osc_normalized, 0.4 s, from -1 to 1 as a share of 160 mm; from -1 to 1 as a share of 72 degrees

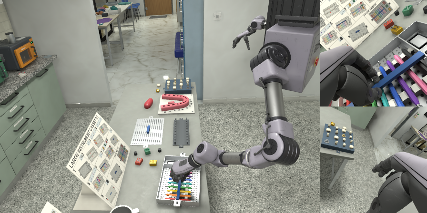R 489 -629 332, 0 0 -100, 100 0 0, 96, tips 15 -12 123, 26 105 124, 5 106 125, -16 106 122, -40 102 103. L 279 507 44, 6 7 -100, -89 -46 -8, 7, tips 15 -35 124, 21 -58 125, 5 -57 125, -12 -42 57, -28 -40 51. Base. Camera -238 1195 946, 57 -65 -50, -78 -62 -8

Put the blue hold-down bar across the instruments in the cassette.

[0.000, 0.000, 0.000, 0.000, 0.000, 0.000, -1.00, 0.000, 0.000, 0.000, 0.000, 0.000, 0.000, 0.000, 0.000, 0.000, 0.000, 0.000, 0.000, 0.000, 0.000, 0.000, 0.013, 0.015, -0.027, -0.028, 0.050, 0.000, 1.00, 0.000, 0.000, 0.000, 0.000, 0.000, 0.000, 0.000, 0.009, -0.004, -0.001, -0.009, -0.008, -0.001, -0.006, -0.006, 0.000, 0.000, 0.000]
